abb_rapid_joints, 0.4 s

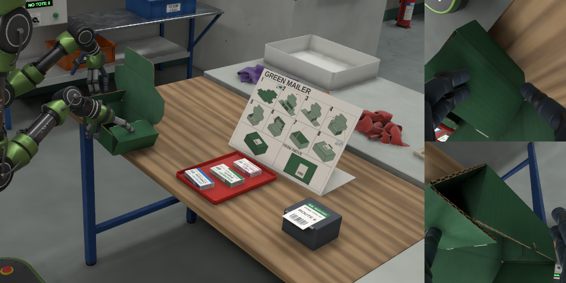R joints -23 -20 130 -35 -59 -99, 468 -95 857, 51 35 -79, -72 68 -16, 126, tips 0 -74 145, 12 74 147, -12 74 147. L joints -12 15 113 -14 -96 -133, 562 110 908, 3 -29 -96, 81 56 -15, 59, tips 0 39 146, 12 -38 147, -12 -37 146. Torso joints 564. Base. Camera -459 -1594 1748, 61 65 -46, 75 -65 7
T_ROB_R: MoveAbsJ [-23.1,-20.0,129.7,-34.5,-59.5,-98.5], vmax, fine, tool0;
T_ROB_R: g_MoveTo 126.1;
T_ROB_R: Set_thumb [0.0,-74.1,145.2];
T_ROB_R: Set_index [11.5,73.6,146.9];
T_ROB_R: Set_middle [-11.5,73.8,146.7];
T_ROB_L: MoveAbsJ [-11.7,14.8,112.7,-14.5,-96.0,-133.1], vmax, fine, tool0;
T_ROB_L: g_MoveTo 59.2;
T_ROB_L: Set_thumb [0.0,38.9,145.7];
T_ROB_L: Set_index [11.5,-38.0,146.5];
T_ROB_L: Set_middle [-11.5,-36.9,146.1];
Set_torso [564.4];
Set_base [0.0,0.0,0.0];

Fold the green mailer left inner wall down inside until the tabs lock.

T_ROB_R: MoveAbsJ [-21.9,-19.6,129.1,-31.5,-59.8,-100.2], vmax, fine, tool0;
T_ROB_R: g_MoveTo 116.0;
T_ROB_R: Set_thumb [0.0,-63.3,148.8];
T_ROB_R: Set_index [11.5,72.6,146.2];
T_ROB_R: Set_middle [-11.5,73.0,146.8];
T_ROB_L: MoveAbsJ [-24.4,12.3,106.6,-39.7,-96.4,-112.5], vmax, fine, tool0;
T_ROB_L: g_MoveTo 60.3;
T_ROB_L: Set_thumb [0.0,38.6,145.7];
T_ROB_L: Set_index [11.5,-38.3,146.6];
T_ROB_L: Set_middle [-11.5,-38.2,146.4];
